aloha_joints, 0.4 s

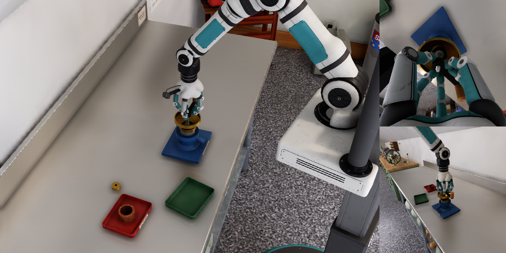R joints -5 38 104 0 37 80, 585 45 163, 0 -1 -100, 26 -97 0, 33, tips 0 -37 145, 15 -3 144, 15 11 144, -15 11 144, -15 -4 143. Torso joints 893. Base. Camera -194 1241 1335, 41 -63 -66, -84 -55 0
[-0.086, 0.670, 1.820, -0.008, 0.653, 1.404, 0.21, 0.000, -0.037, 0.145, 0.015, -0.003, 0.144, 0.015, 0.011, 0.144, -0.015, 0.011, 0.144, -0.015, -0.004, 0.143, 0.893, 0.000, 0.000, 0.000]

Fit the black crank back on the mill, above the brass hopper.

[-0.094, 0.566, 1.827, -0.003, 0.744, 1.272, 0.42, 0.000, -0.046, 0.146, 0.038, -0.013, 0.146, 0.023, 0.032, 0.146, -0.023, 0.031, 0.146, -0.038, -0.013, 0.146, 0.893, 0.000, 0.000, 0.000]
